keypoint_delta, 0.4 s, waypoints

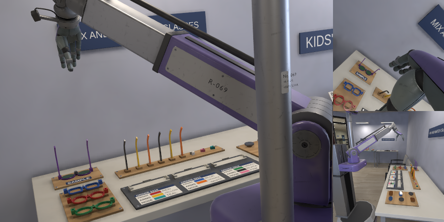R -312 71 1056, 0 100 0, -39 0 92, 93, tips 15 -10 122, 21 103 119, 4 105 123, -13 105 119, -28 101 98. Base. Camera 534, -2 22 97, 99 10 0

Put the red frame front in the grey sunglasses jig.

R501500501499499499499499499 B490469500
